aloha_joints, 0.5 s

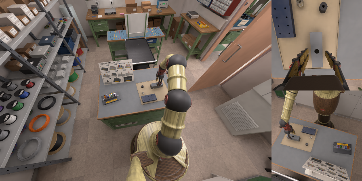R joints 22 46 26 67 0 41 -113, 675 -255 100, -1 0 -100, 100 1 -1, 64. Torso joints 411. Base. Camera 49 173 1028, 52 -12 -85, -22 -98 0
[0.379, 0.805, 0.453, 1.167, 0.002, 0.718, -1.965, 0.49, 0.411, 0.000, 0.000, 0.000]

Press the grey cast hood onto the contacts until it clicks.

[0.376, 0.803, 0.455, 1.170, 0.002, 0.716, -1.961, 0.49, 0.411, 0.000, 0.000, 0.000]
